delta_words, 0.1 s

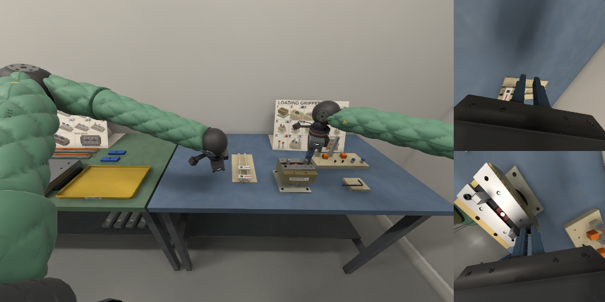R 360 417 528, 1 100 0, 40 -1 92, 9. L -41 432 501, 0 87 50, -19 -49 85, 15. Base. Camera 546, 0 58 81, 100 0 0

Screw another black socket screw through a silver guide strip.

R right 0 cw 5 close 8 L right 0 B500500500
